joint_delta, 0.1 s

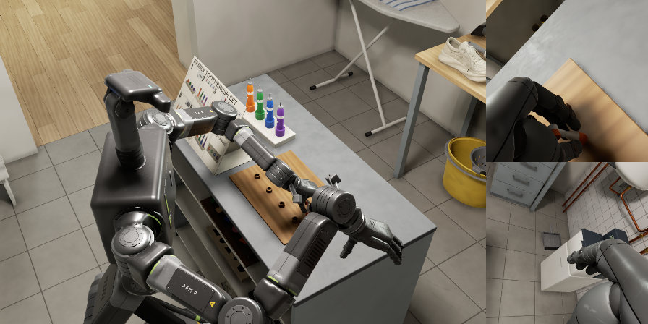R joints 93 44 -65 91 -114 90 -138, 560 -236 389, 0 0 -100, 100 0 0, 96, tips 15 -12 123, 21 106 124, 4 106 125, -13 107 122, -28 104 102. L joints 54 46 -77 103 26 -74 80, 497 223 41, 0 0 -100, -96 -29 0, 7, tips 15 -34 125, 24 -58 126, 6 -55 127, -10 -40 66, -21 -39 60. Torso joints 385. Base. Camera 255 -985 1398, 1 73 -68, 100 -4 -3

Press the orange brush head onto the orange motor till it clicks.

L500500500500500500500493t501489496i498509497m500506496r500500497l501500497 B500500500
